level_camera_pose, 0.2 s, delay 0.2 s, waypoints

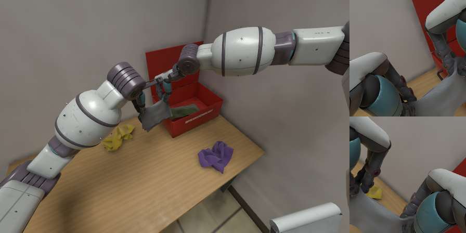R -60 420 555, -8 99 -6, -74 -2 67, 0, tips 17 46 152, 29 63 155, 7 67 153. L -157 422 477, 10 99 6, 49 0 -87, 0, tips 22 -46 153, 32 -63 155, 6 -63 152. Base. Head -12 45. Camera 1546, 0 70 71, 100 0 0
R485605389492599494426498567000t500500500i500500500m500500500 L461606369510599506549500413000t500500500i500500500m500500500 B500500500 E500500

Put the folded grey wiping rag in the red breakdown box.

R484606390492599493426499567000t508527490i499478491m500495498 L460606370509599506550500413000t503471488i496522490m500503498
